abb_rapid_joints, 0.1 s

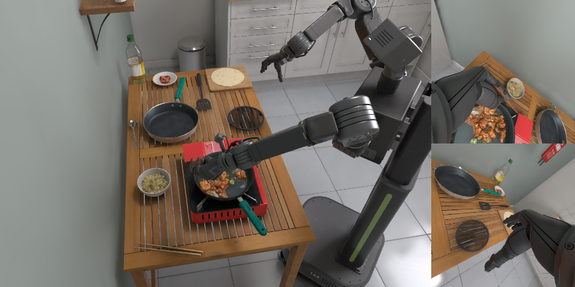R joints 138 18 -119 110 -87 69 -83, 486 -25 301, 0 0 -100, 98 -18 0, 81, tips 13 -10 103, 18 89 104, 3 90 105, -11 90 102, -24 88 86. L joints 8 143 -46 114 19 6 -143, 441 534 298, 81 -40 -43, -14 -84 53, 0, tips 0 -40 100, 16 -32 101, 4 -50 107, -10 -36 99, -24 -40 92. Torso joints 628. Camera -32 1091 1108, 42 -57 -71, -81 -58 -1
T_ROB_R: MoveAbsJ [138.5,18.0,-118.7,110.0,-87.5,68.9,-83.3], vmax, fine, tool0;
T_ROB_R: g_MoveTo 80.6;
T_ROB_R: Set_thumb [12.5,-10.4,103.3];
T_ROB_R: Set_index [17.7,89.0,104.3];
T_ROB_R: Set_middle [3.3,89.6,105.3];
T_ROB_R: Set_ring [-10.5,89.9,102.2];
T_ROB_R: Set_little [-23.7,87.8,85.8];
T_ROB_L: MoveAbsJ [8.0,143.1,-46.0,113.7,19.3,6.2,-142.6], vmax, fine, tool0;
T_ROB_L: g_MoveTo 0.0;
T_ROB_L: Set_thumb [0.3,-39.8,99.8];
T_ROB_L: Set_index [16.4,-31.7,100.9];
T_ROB_L: Set_middle [4.2,-50.5,106.8];
T_ROB_L: Set_ring [-10.1,-36.2,99.4];
T_ROB_L: Set_little [-23.6,-40.3,91.9];
Set_torso [628.0];

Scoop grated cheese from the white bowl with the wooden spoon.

T_ROB_R: MoveAbsJ [138.5,18.1,-118.7,110.1,-87.5,68.9,-83.3], vmax, fine, tool0;
T_ROB_L: MoveAbsJ [8.0,143.9,-46.0,113.5,19.5,7.1,-142.2], vmax, fine, tool0;
T_ROB_L: Set_thumb [25.1,-72.1,75.4];
T_ROB_L: Set_index [16.4,-26.9,98.2];
T_ROB_L: Set_middle [5.2,-24.6,89.4];
T_ROB_L: Set_ring [-9.3,-34.9,99.1];
T_ROB_L: Set_little [-23.3,-40.9,91.8];
